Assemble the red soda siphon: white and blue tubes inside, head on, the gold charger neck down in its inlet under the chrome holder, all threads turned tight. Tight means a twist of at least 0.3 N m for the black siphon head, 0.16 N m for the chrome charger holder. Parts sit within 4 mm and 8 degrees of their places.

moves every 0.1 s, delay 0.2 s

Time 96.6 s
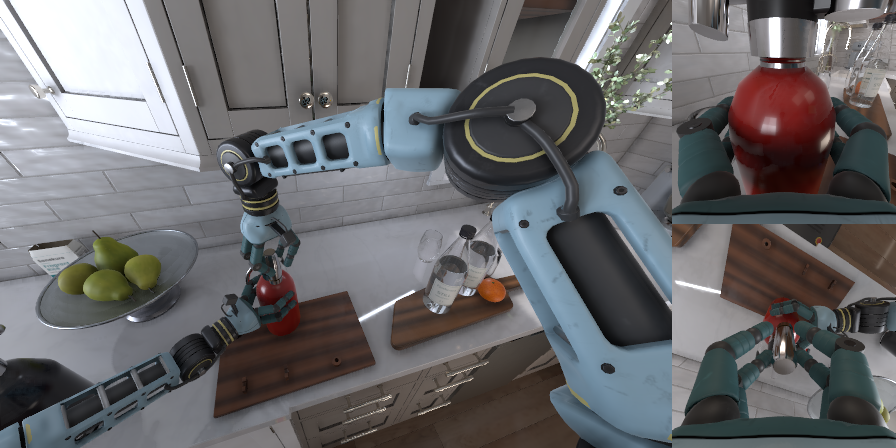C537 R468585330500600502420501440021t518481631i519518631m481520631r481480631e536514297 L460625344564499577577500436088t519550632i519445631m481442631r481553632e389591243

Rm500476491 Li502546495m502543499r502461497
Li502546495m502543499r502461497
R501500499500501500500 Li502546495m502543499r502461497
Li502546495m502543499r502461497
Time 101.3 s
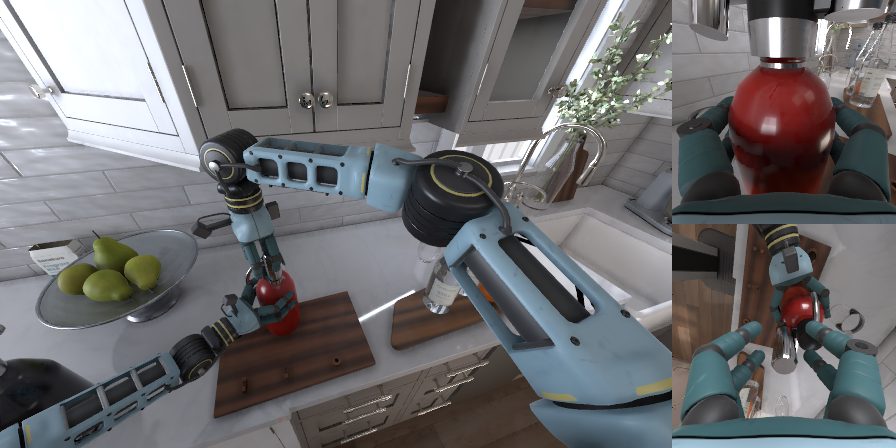C537 R461585331500600500445500583045t518469631i519530631m481531631r481469631e534535308 L460625343564500577577500436088t519550632i519445631m481442631r481553632e389591243

Li502546495m502543499r502460497
Rt500508500i500492500m500492500r500508500 Li502546495m502543499r502460497
Rt500507498i500489497m500489497r500511497 Li502546495m502543499r502460497
Rt500513495i500478491m500477491r500522491 Li502546495m502543499r502460497
Rt500520491i500469484m500467483r500533483 Li502546495m502543499r502460497
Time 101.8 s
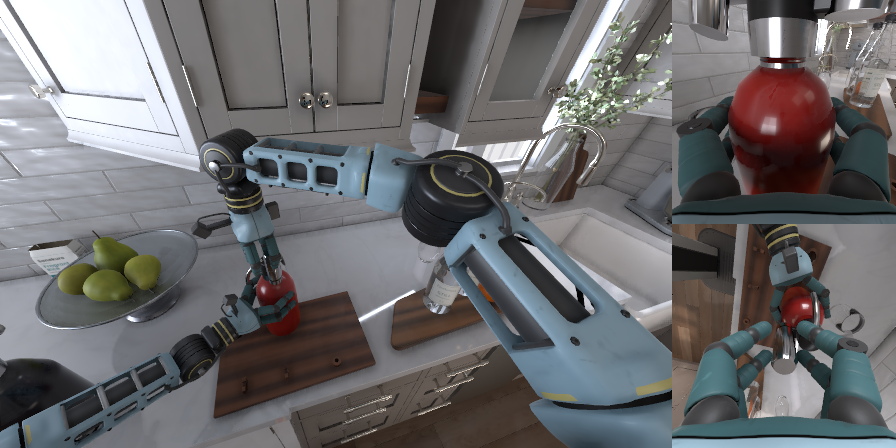C537 R461585331500600500445500583024t518480631i519521631m481522631r481478631e534535308 L461625343564500577577500436088t519550632i519445631m481442631r481553632e389591243

Rt500513493i500479488m500470485r500530485 Li502546495m502543499r502460497
Rt500504498i500494497m500475489r500525489 Li502546495m502543499r502460497
R501499500500508500500t500490505i500516507m500497501r500502501 Li502546495m502543499r502460497
R499498502500522500500t500490505 Li502546495m502543499r502460497
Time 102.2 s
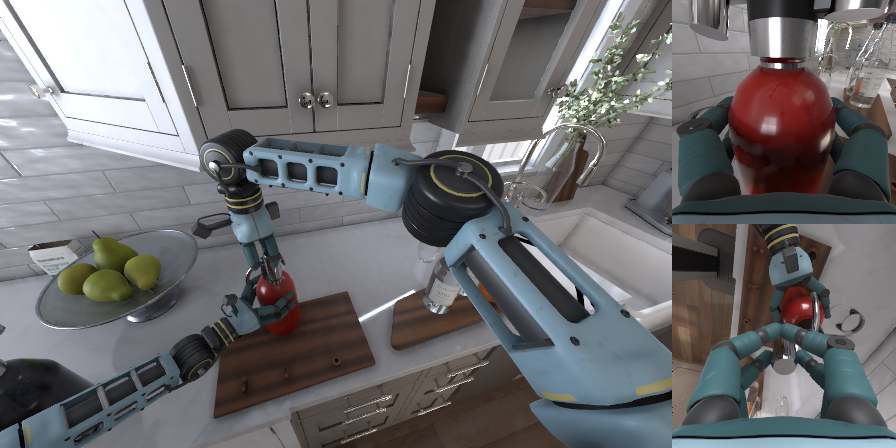C537 R461585331500600500445500583000t518492626i519503624m481520631r481481630e534535308 L461625343564500577577500436088t519550632i519445631m481442631r481553632e389591242

R498499505500540500500m500495501r500503501 Li502546495m502543499r502460497
R499499509500558500500m500494499r500505500 Li502546495m502543499r502460497
R501500511500570500500m500493499 Li502546495m502543499r502460497
R503500511500577500500t500501500i500500501m500493498r500506498 Li502546495m502543499r502460497
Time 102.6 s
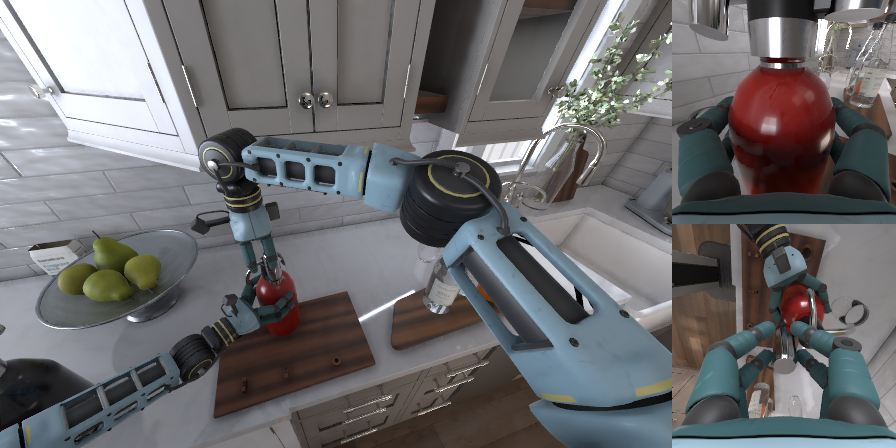C537 R460584332500600500461500592017t518483631i519516630m481521632r481479632e533535307 L460625343564500577577500436088t519550632i519445631m481442631r481553632e389591243

R505500511501580500500t500501500m500493498r500507498 Li502546495m502543499r502460497
R508500510501581500500i500499500m500492498r500508498 Li502546495m502543499r502460497
R510500508501581500500m500492497e504492498 Li502546495m502543499r502460497
R512500506500582500500m500491497r500508497 Li502546495m502543499r502460497
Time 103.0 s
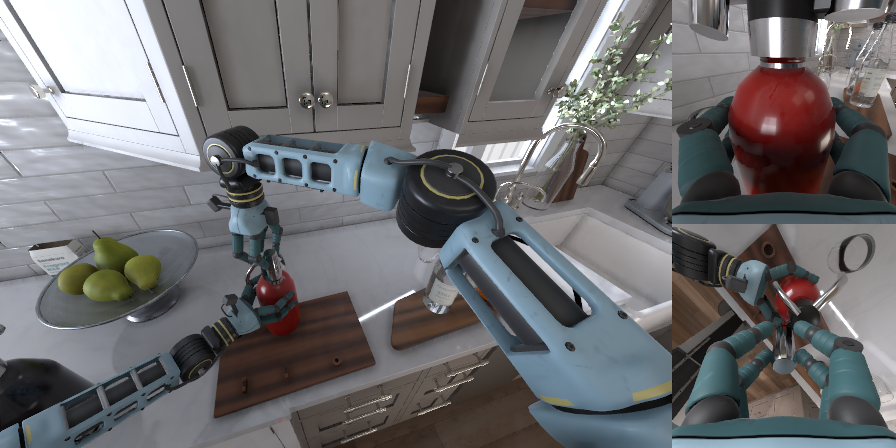C537 R461584336500600499538501592019t518482631i519518632m481521632r481479632e531534307 L461625343564500577577500436088t519550632i519445631m481442631r481553632e390591243

R513500504500582500500r500509497 Li502546495m502543499r502460497
R514499501500582500500m500490496r500509497 Li502546495m502543499r502460497
R514499498500581500500m500489496r500510497 Lt499470499i502546495m502543499r502460497
R514499495500581500500e511486497 Li502546495m502543499r502460497
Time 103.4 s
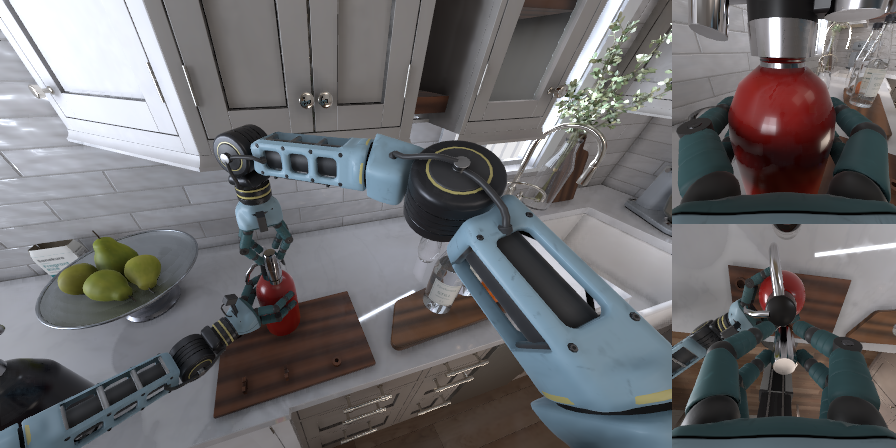C537 R463585339500600500596500529018t518483631i519517631m481521632r481480632e533531306 L460625343564500577577500436088t519550632i519445631m481442631r481553632e389591242

R513499492500581500500m500488496r500510496e510483495 Li502546495m502543499r502460497
R511499490500582500500r500511496 Li502546495m502543499r502460497
R508499488499582500500m500487496 Li502546495m502543499r502460497
R506499487499582500500m500487495r500512496 Li502546495m502543499r502460497
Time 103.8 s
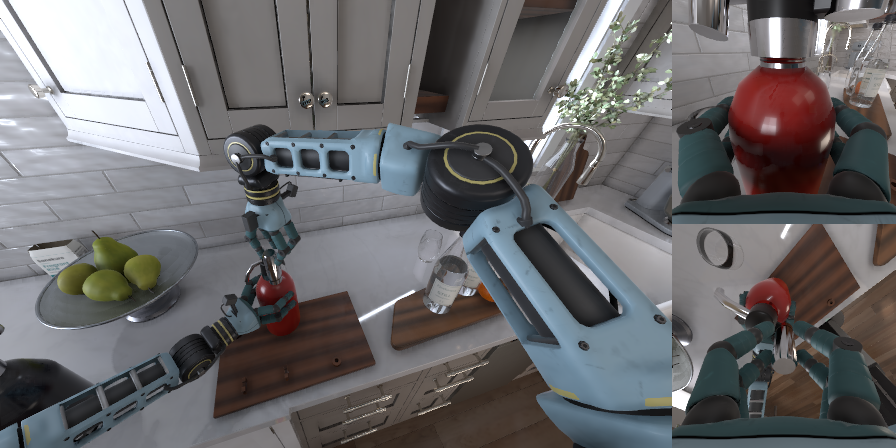C537 R467585338499600500583501444018t518483631i519517631m481521632r481480632e538527305 L460625343564499577577500436088t518550632i519445631m481442631r481553632e389591242

R504499487499581500500m500486495 Li502546495m502543499r502460497
R501499486499581500500r500513496 Li502546495m502543499r502460497
R498499487499581500500m500485495e491484487 Li502546495m502543499r502460497
R495499488499582500500 Li502546495m502543499r502460497
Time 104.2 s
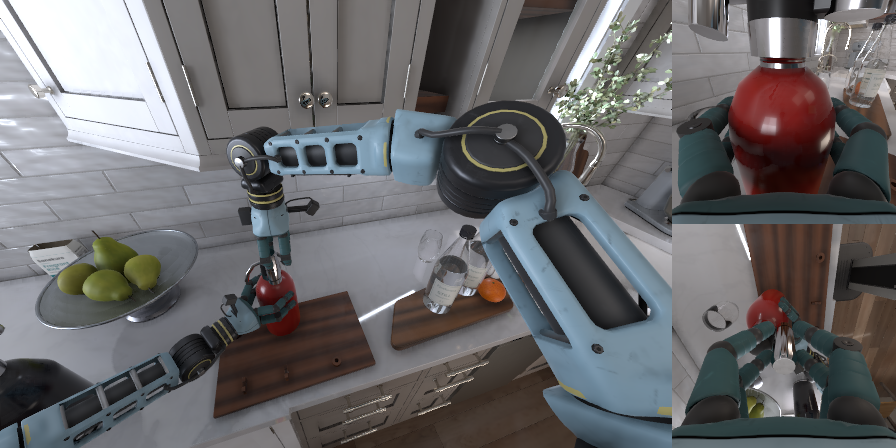C537 R469585334499600500509500400018t518483631i519517631m481520632r481480632e540521303 L460625343564499577577500436088t518550632i519445631m481442631r481553632e389591242

R494499490500575500500r500514495 Li502546495m502543499r502460497
R494499492500564500500m500484495r500515495 Li502546495m502543499r502460497
R495499495500546500500m500484494 Li502546495m502543499r502460497
R498499497500527500500m500483494r500516495 Li502546495m502543499r502460497
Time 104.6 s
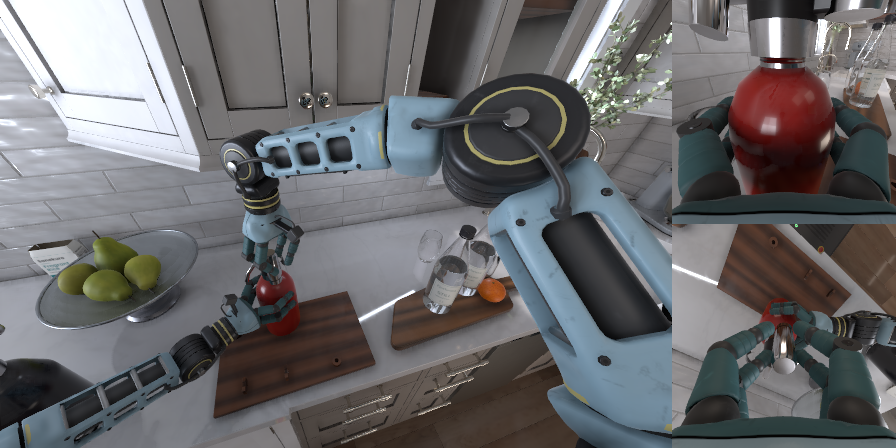C537 R468585331500600500429500429018t518483631i519517631m481520631r481480632e537516299 L460625343564499577577500436088t518550632i519445631m481442631r481553632e389591243

Li502546495m502543499r502460497
R501499499r500517494 Li502546495m502543499r502460497
Rm500482494 Li502546495m502543499r502460497
Rm500482493r500518494 Li502546495m502543499r502460497
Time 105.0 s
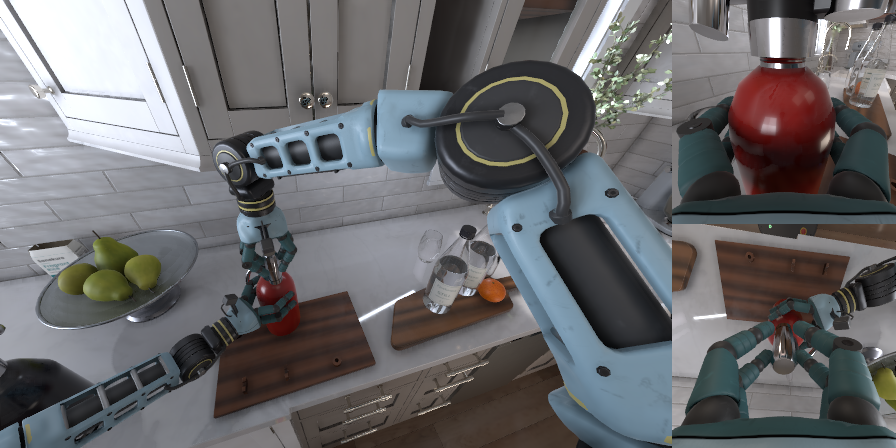C537 R467585330500600500407500462018t518483631i519517631m481520632r481480632e535515297 L461625344564499577577500436088t518550632i519445631m481442631r481553632e389591243

Li502546495m502543499r502460497
Rt500488500i500512500m500494496r500506496 Li502546495m502543499r502460497
Rt500486500i500514500m500497496r500503496 Li502546495m502543499r502460497
Rt500489500m500499496r500501496 Li502546495m502543499r502460497
Rm500501498r500500498 Lt500470499i502546495m502543499r502460497
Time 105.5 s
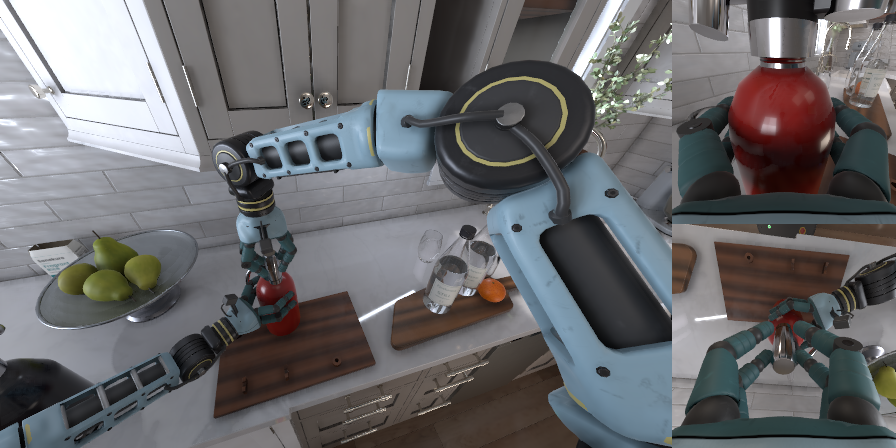C537 R466585330500600500407500463023t518480631i519519631m481520631r481479632e534515296 L460625343564500577577500436088t518550632i519445631m481442631r481553632e389591243

Rm500502499r500498499 Li502546495m502543499r502460497
Rm500504500r500497500 Li502546495m502543499r502460497
Rm500506501r500495500 Li502546495m502543499r502460497
Rm500507502r500494502 Li502546495m502543499r502460497
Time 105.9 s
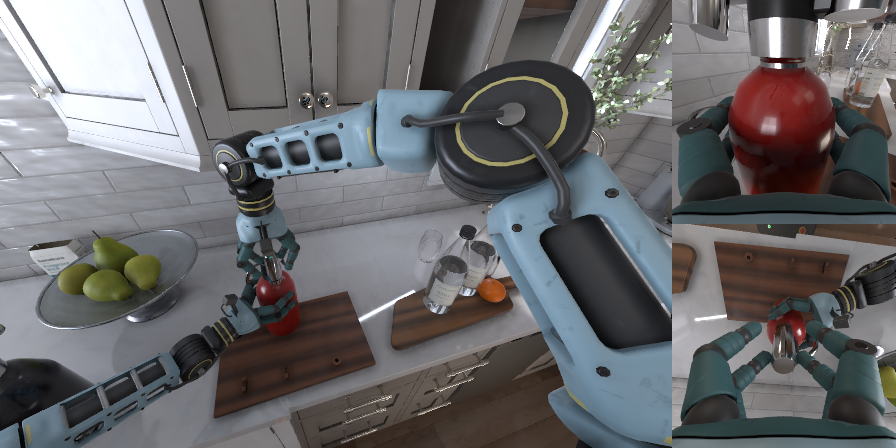C537 R466585330500600500407500463045t518469631i519531631m481522629r481477629e534515296 L461625343564500577577500436088t519550632i519445631m481442631r481553632e389591243

R503500499500492500500m500506502r500494502 Li502546495m502543499r502460497
R505500500500479500500 Li502546495m502543499r502460497
R507500502500461500500 Li502546495m502543499r502460497
R508499505500446500500 Li502546495m502543499r502460497
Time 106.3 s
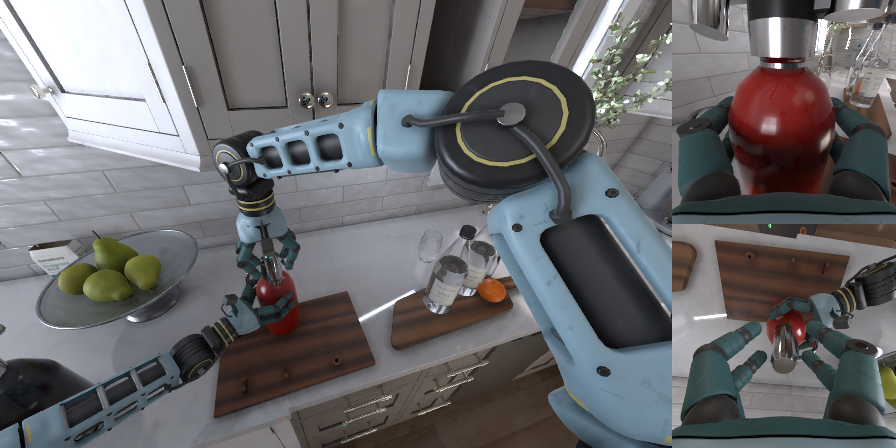C537 R467585330500600500408500460046t518469631i519531631m481529630r481471630e535515297 L461625344564500577577500436088t519550632i519445631m481442631r481553632e389591243

R509499507500435500500 Li502546495m502543499r502460497
R508500509500429500500 Li502546495m502543499r502460497
R506500510500427500500 Li502546495m502543499r502460497
R503500511500427501500e503516511 Li502546495m502543499r502460497
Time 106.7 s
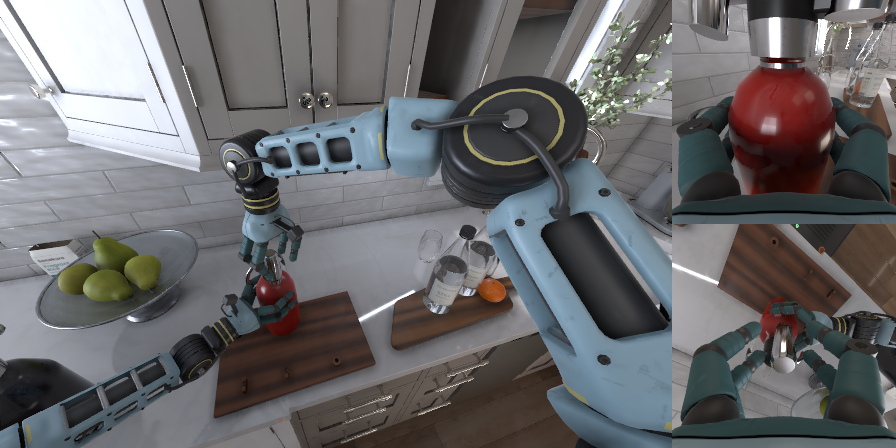C537 R469585332500600500445500416046t518469631i519531631m481530631r481470631e538517300 L460625344564500577577500436088t519550632i519445631m481442631r481553632e389591243

R501500511500426500500 Li502546495m502543499r502460497
R499500510500426500500 Li502546495m502543499r502460497
R497499509501426500500 Li502546495m502543499r502460497
R495499508501426501500 Li502546495m502543499r502460497
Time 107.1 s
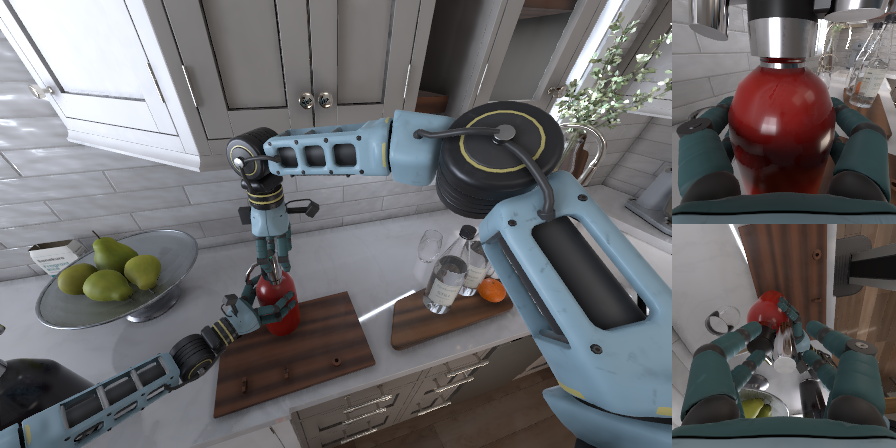C537 R469585335500600500522500402046t518469631i519531631m481530631r481470631e539522304 L460625343564500577577500436088t519550632i519445631m481442631r481553632e389591243

R493499507500426501500 Li502546495m502543499r502460497
R492500505500426500500 Li502546495m502543499r502460497
R490500503500426500500 Li502546495m502543499r502460497
R490500500501426501500 Li502546495m502543499r502460497
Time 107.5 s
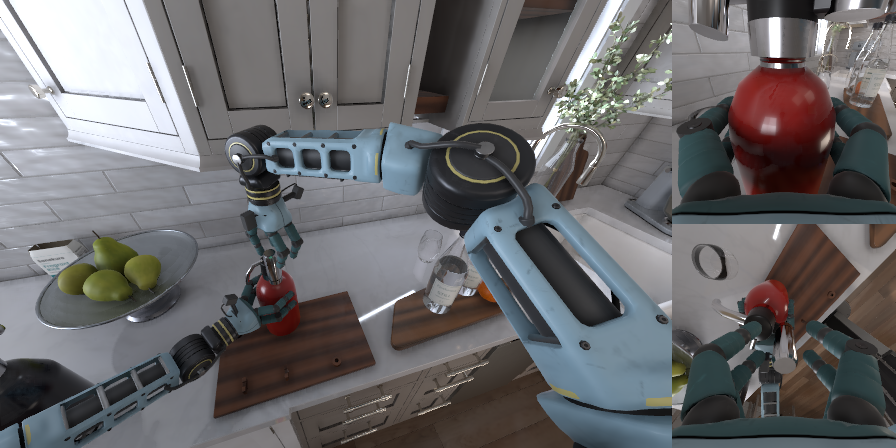C537 R467585338500600500586500449046t518469631i519531631m481530631r481470631e538527306 L460625343564500577577500436088t519550632i519445631m481442631r481553632e389591243

R490500498501427501500e487509500 Li502546495m502543499r502460497
R490500496501427501500e489507499 Li502546495m502543499r502460497
R491499494500426501500 Li502546495m502543499r502460497
R493499492500426500500 Li502546495m502543499r502460497
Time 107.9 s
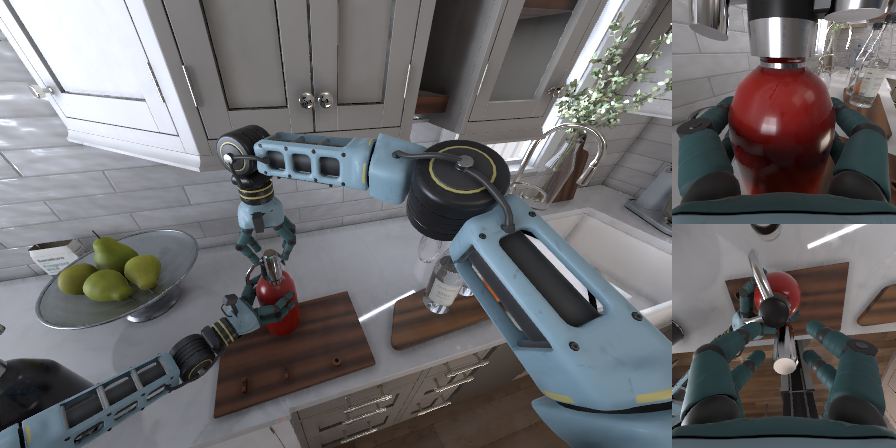C537 R463585339500600500597500526046t518469631i519531631m481530631r481470631e534532307 L461625343564500577577500436088t519550632i519445631m481442631r481553632e389591242

R495500490500426500500 Li502546495m502543499r502460497
R496500488500426500500 Li502546495m502543499r502460497
R498499488500426501500 Li502546495m502543499r502460497
R501499487500426501500 Li502546495m502543499r502460497
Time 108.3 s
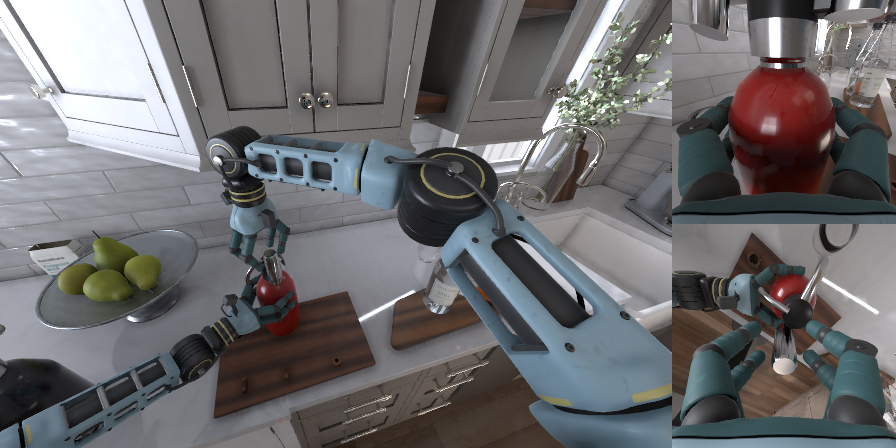C537 R461585336500600500548500588046t518469631i519531631m481530631r481470631e532534306 L461625343564500577577500436088t519550632i519445631m481442631r481553632e390591243

R503499488500432501500 Li502546495m502543499r502460497
R504499490500441500500 Li502546495m502543499r502460497
R504500493500457500500 Li502546495m502543499r502460497
R503500496500474500500 Li502546495m502543499r502460497
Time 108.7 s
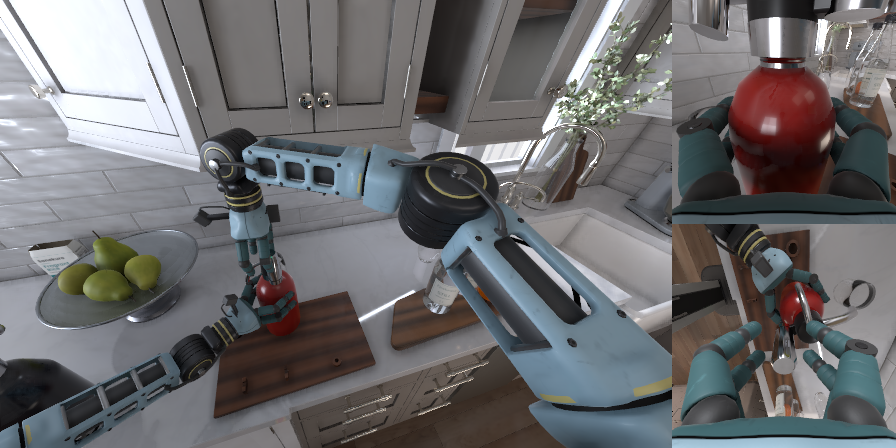C537 R460585333500600500472500596046t518469631i519531631m481530631r481470631e533535307 L461625343564500577577500436088t519550632i519445631m481442631r481553632e390591243

Li502546495m502543499r502460497
Li502546495m502543499r502460497
Li502546495m502543499r502460497
Li502546495m502543499r502460497
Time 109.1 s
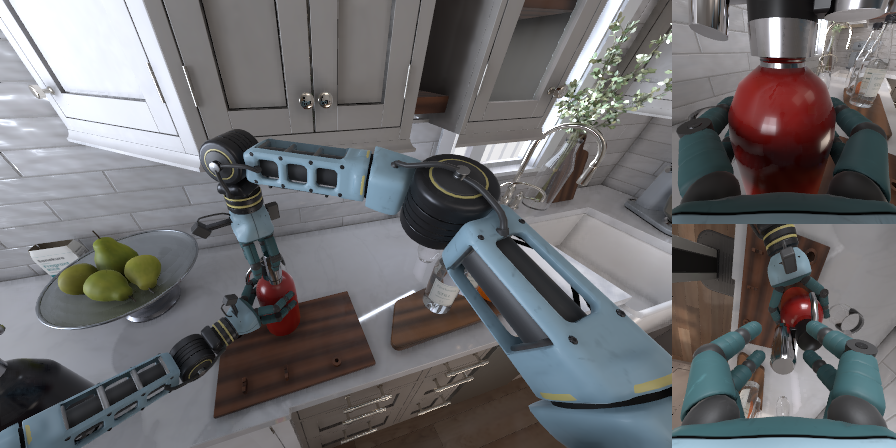C537 R461585332500600500445500584046t518469631i519531631m481530631r481470631e534536308 L460625343564500577577500436088t519550632i519445631m481442631r481553632e389591243

Li502546495m502543499r502460497
Li502546495m502543499r502460497
Li502546495m502543499r502460497
R502499498 Li502546495m502543499r502460497
Li502546495m502543499r502460497
Li502546495m502543499r502460497
Li502546495m502543499r502460497
Li502546495m502543499r502460497
Li502546495m502543499r502460497
Li502546495m502543499r502460497
Rt500506500i500494500m500494500r500506500 Li502546495m502543499r502460497
Rt500512500i500488500m500488500r500512500 Li502546495m502543499r502460497
Rt500512500i500488500 Li502546495m502543499r502460497
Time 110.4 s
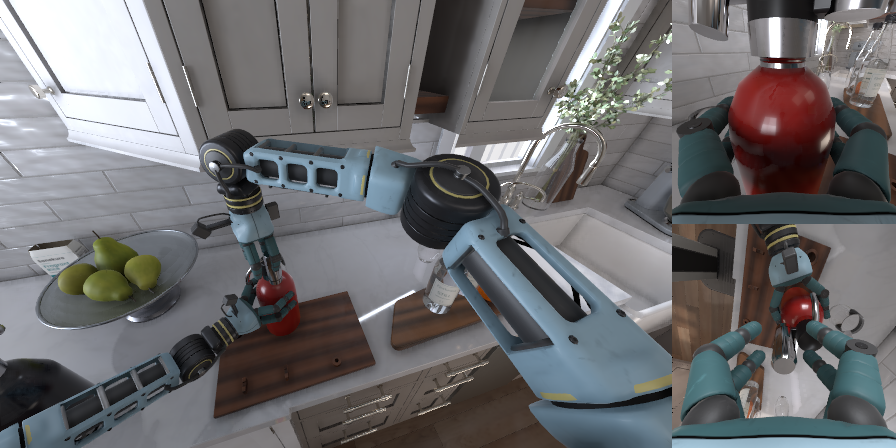C537 R461585331500600500445500583046t518469631i519531631m481530631r481470631e534536308 L461625343564500577577500436088t519550632i519445631m481442631r481553632e389591243

Rt500507498i500489497m500490498r500510498 Li502546495m502543499r502460497
Rt500514494i500478491m500478491r500522491 Li502546495m502543499r502460497
Rt500520490i500469483m500467483r500533483 Li502546495m502543499r502460497
Rt500515493i500476487m500469484r500531484 Li502546495m502543499r502460497
